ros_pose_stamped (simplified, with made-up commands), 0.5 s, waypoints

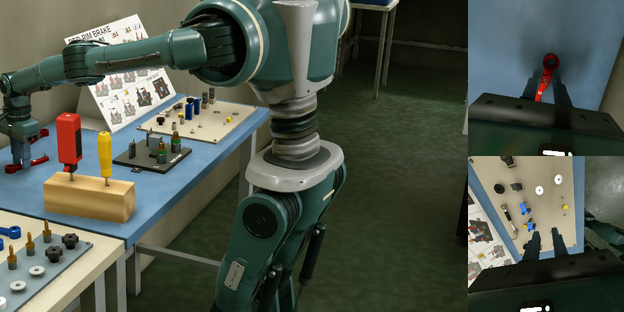R 428 -318 146, 0 1 -100, -98 -18 0, 24. L 615 264 9, 0 1 -100, 99 -14 0, 28. Base. Camera -678 1374 734, 47 -79 -39, -85 -53 4
right_pose: {position: {x: 0.4279, y: -0.3179, z: 0.1461}, orientation: {x: -0.767, y: 0.641, z: 0.002, w: 0.002}}
right_gripper: {position: 0.0236}
left_pose: {position: {x: 0.6154, y: 0.2636, z: 0.0086}, orientation: {x: -0.755, y: -0.656, z: -0.001, w: 0.003}}
left_gripper: {position: 0.0285}
base: {forward: 0.0000, left: 0.0000, turn_left: 0.000}

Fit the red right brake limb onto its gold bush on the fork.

right_pose: {position: {x: 0.4279, y: -0.3179, z: 0.1460}, orientation: {x: -0.767, y: 0.641, z: 0.002, w: 0.002}}
left_pose: {position: {x: 0.6155, y: 0.2635, z: 0.0066}, orientation: {x: -0.755, y: -0.656, z: -0.003, w: 0.006}}
left_gripper: {position: 0.0005}
